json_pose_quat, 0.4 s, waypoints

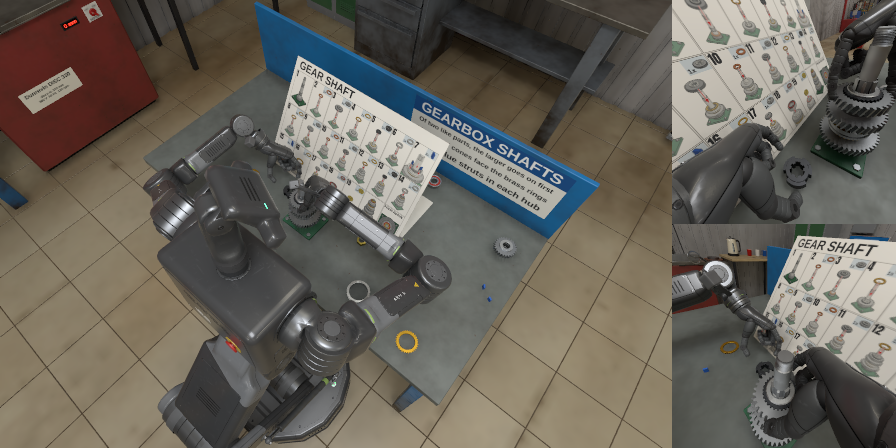R 355 156 917, -25 44 -86, 87 49 0, 50, tips 15 4 125, 15 91 126, 6 45 63, -10 43 56, -22 42 51. L 411 297 841, -31 -40 -86, -80 60 0, 44, tips 15 -7 120, 15 -87 121, 6 -43 74, -10 -40 66, -21 -39 59. Base. Camera -97 -366 1924, 38 33 -86, 65 -76 -1
{"right": {"position": [0.355, 0.156, 0.917], "rotation": [0.224, -0.486, -0.835, -0.131], "gripper": 0.050, "thumb": [0.015, 0.004, 0.125], "index": [0.015, 0.091, 0.126], "middle": [0.006, 0.045, 0.063], "ring": [-0.010, 0.043, 0.056], "little": [-0.022, 0.042, 0.051]}, "left": {"position": [0.411, 0.297, 0.841], "rotation": [0.234, 0.431, -0.864, 0.114], "gripper": 0.044, "thumb": [0.015, -0.007, 0.120], "index": [0.015, -0.087, 0.121], "middle": [0.006, -0.043, 0.074], "ring": [-0.010, -0.040, 0.066], "little": [-0.021, -0.039, 0.059]}, "base": [0.000, 0.000, 0.000]}

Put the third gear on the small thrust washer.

{"right": {"position": [0.354, 0.155, 0.915], "gripper": 0.055, "thumb": [0.014, 0.000, 0.125], "index": [0.015, 0.095, 0.126], "ring": [-0.011, 0.043, 0.055]}, "left": {"position": [0.411, 0.296, 0.841], "thumb": [0.016, -0.007, 0.120], "ring": [-0.010, -0.040, 0.065]}}
